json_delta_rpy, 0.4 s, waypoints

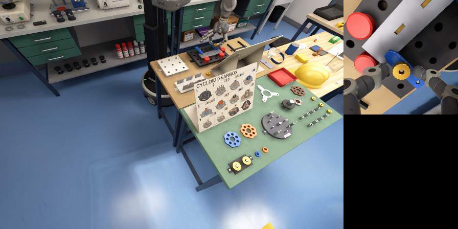R 499 66 906, 0 -1 -100, -96 -27 0, 39, tips 0 -32 176, 30 124 157, 0 31 178, -30 125 157. Base. Camera 852 -1098 1588, -29 45 -84, 81 59 4

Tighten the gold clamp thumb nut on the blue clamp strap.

{"arm": {"position": {"x": -0.2, "y": 0.2, "z": 0.1}, "rotation": {"roll": 0.0, "pitch": 0.0, "yaw": -0.2}, "grip": 0.10, "thumb": {"thumb_x": 0.0, "thumb_y": 10.1, "thumb_z": 0.0}, "index": {"index_x": 0.0, "index_y": -0.1, "index_z": 0.5}, "middle": {"middle_x": 0.0, "middle_y": -3.5, "middle_z": 0.2}, "ring": {"ring_x": 0.0, "ring_y": -0.6, "ring_z": 0.6}}}
